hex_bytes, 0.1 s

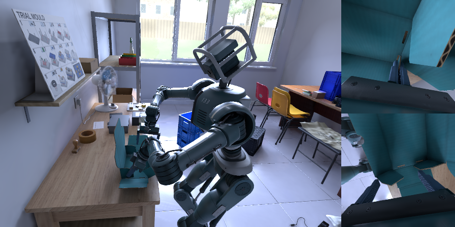R -106 625 1020, -12 99 -2, -99 -12 -9, 104. L -170 670 795, -54 84 -5, 9 0 -100, 3. Base. Camera 703, 2 38 92, 100 -6 0

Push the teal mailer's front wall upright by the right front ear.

7FB8317F08008008000E2800800800800800800F5F800800800
